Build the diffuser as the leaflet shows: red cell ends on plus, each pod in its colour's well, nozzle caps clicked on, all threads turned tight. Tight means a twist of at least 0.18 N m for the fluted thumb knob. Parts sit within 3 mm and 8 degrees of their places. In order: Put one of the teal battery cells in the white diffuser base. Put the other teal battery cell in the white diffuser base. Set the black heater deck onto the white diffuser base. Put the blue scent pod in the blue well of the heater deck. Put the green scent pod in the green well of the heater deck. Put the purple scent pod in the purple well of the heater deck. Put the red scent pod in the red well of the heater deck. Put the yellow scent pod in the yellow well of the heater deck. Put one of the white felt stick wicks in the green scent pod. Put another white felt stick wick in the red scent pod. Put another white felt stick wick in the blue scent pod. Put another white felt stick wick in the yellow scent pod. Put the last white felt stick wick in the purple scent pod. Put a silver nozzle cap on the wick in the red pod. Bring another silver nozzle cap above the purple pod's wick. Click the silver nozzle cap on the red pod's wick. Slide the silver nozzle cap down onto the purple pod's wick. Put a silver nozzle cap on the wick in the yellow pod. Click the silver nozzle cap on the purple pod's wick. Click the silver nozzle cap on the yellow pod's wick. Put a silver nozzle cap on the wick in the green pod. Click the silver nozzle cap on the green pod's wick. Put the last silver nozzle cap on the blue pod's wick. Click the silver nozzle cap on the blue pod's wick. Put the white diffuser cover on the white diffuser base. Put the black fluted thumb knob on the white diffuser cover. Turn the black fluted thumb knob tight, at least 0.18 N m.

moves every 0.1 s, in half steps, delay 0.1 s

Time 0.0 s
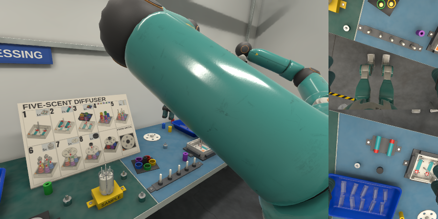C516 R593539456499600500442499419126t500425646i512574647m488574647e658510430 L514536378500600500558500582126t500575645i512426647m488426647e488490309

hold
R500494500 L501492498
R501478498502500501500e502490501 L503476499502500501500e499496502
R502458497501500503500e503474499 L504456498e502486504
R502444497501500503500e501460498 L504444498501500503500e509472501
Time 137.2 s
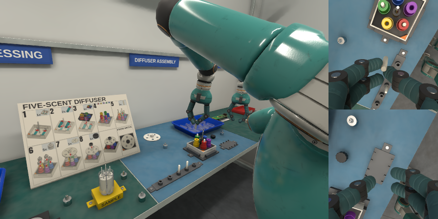C516 R603570459499600500589501455019t500481646i512518647m488518647e674492445 L541559421493599508583510445000t500508645i512491647m488494646e508474358

L564514579502520501500
L556538569503518499500
L544562558503512499500
L528572538t500497499
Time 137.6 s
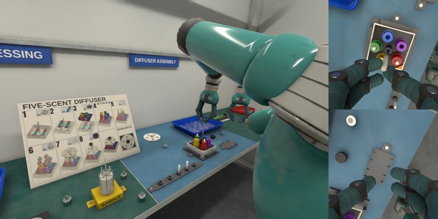C516 R603570459499600500589501455019t500481646i512518647m488518647e674492445 L553567437494599509575511435000t500508645i512491647m488494646e521486371

L515568518502502501500t500496498i500505498m500501499
L504542505t500497499
Li500504499
Lt500498499
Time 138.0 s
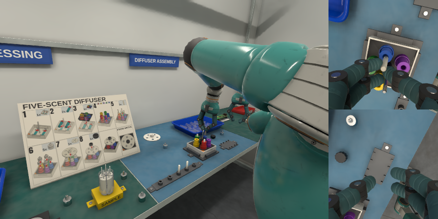C516 R603570459499600500589501455019t500481646i512518647m488518647e674492445 L555577439493599509574511434000t500508645i512491647m488495645e524493373

L500500500
Lm500499501
L500504500
L498508499
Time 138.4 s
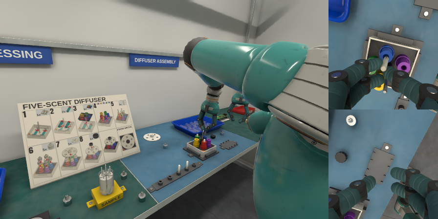C516 R603570459499600500589501455019t500481646i512518647m488518647e674492445 L555577439493599510575511434000t500508645i512491647m488494646e524493373

L498512499
L500518500
L500530500
L500538500
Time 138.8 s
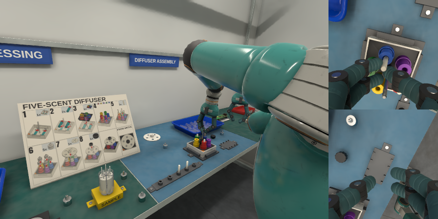C516 R603570459499600500589501455019t500481646i512518647m488518647e674492445 L555581439493599509575511434000t500508645i512491647m488494646e524496374

L499526502502500501500
hold
hold
hold
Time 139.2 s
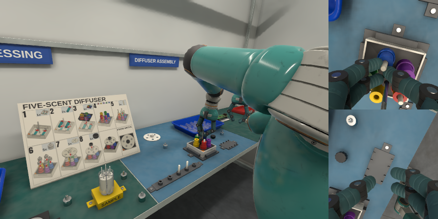C516 R603570459499600500589501455019t500481646i512518647m488518647e674492445 L555585440493599510574512434000t500508645i512491647m488494646e524498374

Lt500498500
Lt500499500i500501500
Lt500501500i500499500m500499500
Lt500502500i500498500m500497500
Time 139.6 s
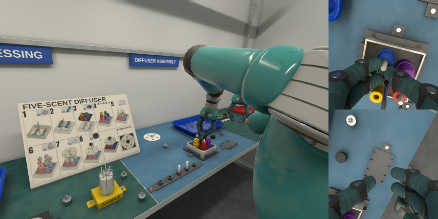C516 R603570459499600500589501455019t500481646i512518647m488518647e674492445 L555585439493599510574512434000t500509645i512490648m488493646e524498374

Lt500504500i500497500m500496500
Lt500505500i500496500m500495500
Lt500506500i500496499m500495500
Lt500505500
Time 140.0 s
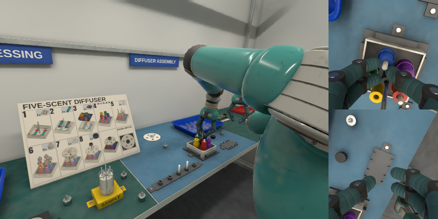C516 R603570459499600500589501455019t500481646i512518647m488518647e674492445 L555585440493599510574512434009t500514645i512487647m488489646e524498374

Lt500502500i500499499
Lm500499501
L500498500t500499500
L500482500
L499460497t500501500i500498500m500498500e499470494
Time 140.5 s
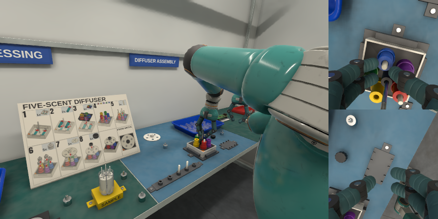C516 R603570459499600500589501455019t500481646i512518647m488518647e674492445 L555584439493599510574512434013t500515645i512486646m488486647e524497374

L491442488500498500500t500502500e488452485
L481434474498494499500
L466452449498478499500
L450476425498464499500
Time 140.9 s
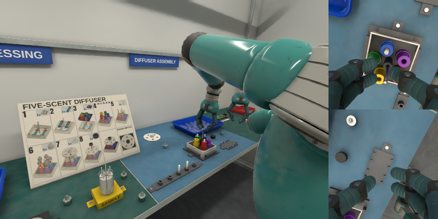C516 R603570459499600500589501455019t500481646i512518647m488518647e674492444 L552572435493599510577512438016t500517645i512484646m488485647e518485369

L442498415498458499500
L442512415497456498500
L446524415497456498500e453474457
L445532417498458499500e460478459
